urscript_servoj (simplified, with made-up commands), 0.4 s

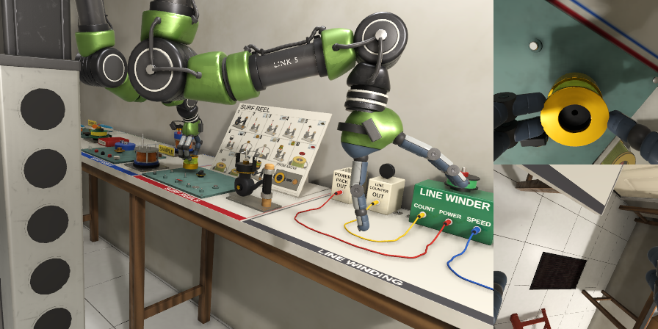R joints 61 -12 118 -8 -111 -2, 235 -554 185, 19 -55 -82, 46 -68 56, 126, tips 0 -75 146, 12 74 147, -12 74 147. L joints 13 5 79 -11 -44 -163, 539 342 51, 0 0 -100, 91 42 0, 49, tips 0 34 132, 12 -33 133, -12 -33 132. Torso joints 789. Base. Camera -327 -747 338, 72 67 -21, 69 -72 7
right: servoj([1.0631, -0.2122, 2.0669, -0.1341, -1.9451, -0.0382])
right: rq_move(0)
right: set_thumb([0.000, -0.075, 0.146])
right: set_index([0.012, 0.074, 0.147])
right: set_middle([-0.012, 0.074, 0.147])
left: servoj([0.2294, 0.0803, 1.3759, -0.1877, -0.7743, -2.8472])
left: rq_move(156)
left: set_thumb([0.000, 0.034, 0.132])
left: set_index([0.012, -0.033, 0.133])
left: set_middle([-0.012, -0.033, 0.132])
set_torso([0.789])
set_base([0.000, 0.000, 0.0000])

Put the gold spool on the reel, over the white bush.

right: servoj([1.0639, -0.2121, 2.0666, -0.1340, -1.9448, -0.0390])
left: servoj([0.1898, 0.0568, 1.4301, -0.2158, -0.8120, -2.8016])
left: rq_move(186)
left: set_thumb([0.000, 0.027, 0.131])
left: set_index([0.012, -0.027, 0.131])
left: set_middle([-0.012, -0.027, 0.131])
set_base([0.000, 0.000, 0.0003])
